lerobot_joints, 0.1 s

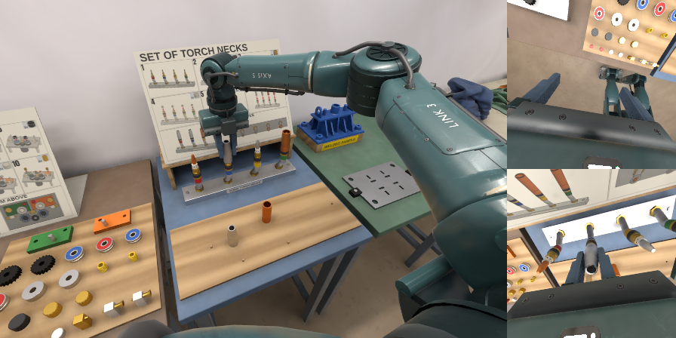R joints 100 25 -106 66 -77 83 -139, 580 -167 955, 0 0 -100, -2 -100 0, 24. L joints 5 107 12 124 113 -94 36, 314 364 1067, 0 0 -100, 0 -100 0, 110. Torso joints 378. Base. Head -24 41. Camera 106 -34 1314, 69 -31 -65, -41 -91 0
{"right_j1.pos": 99.6, "right_j2.pos": 24.6, "right_j3.pos": -105.9, "right_j4.pos": 65.9, "right_j5.pos": -77.2, "right_j6.pos": 82.9, "right_j7.pos": -139.4, "right_grip.pos": 22, "left_j1.pos": 4.9, "left_j2.pos": 106.8, "left_j3.pos": 11.6, "left_j4.pos": 124.3, "left_j5.pos": 113.2, "left_j6.pos": -93.7, "left_j7.pos": 36.0, "left_grip.pos": 100, "t1.pos": 377.9, "forward.pos": 0.0, "left.pos": 0.0, "turn_left.pos": 0.0, "pan.pos": -24.0, "tilt.pos": 40.9}

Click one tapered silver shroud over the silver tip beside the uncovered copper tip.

{"right_j1.pos": 98.9, "right_j2.pos": 24.6, "right_j3.pos": -106.0, "right_j4.pos": 65.8, "right_j5.pos": -77.5, "right_j6.pos": 82.3, "right_j7.pos": -139.4, "right_grip.pos": 14, "left_j1.pos": 4.8, "left_j2.pos": 106.8, "left_j3.pos": 11.6, "left_j4.pos": 124.3, "left_j5.pos": 113.2, "left_j6.pos": -93.7, "left_j7.pos": 36.0, "left_grip.pos": 100, "t1.pos": 378.0, "forward.pos": -0.1, "left.pos": -0.1, "turn_left.pos": 0.0, "pan.pos": -24.0, "tilt.pos": 40.9}
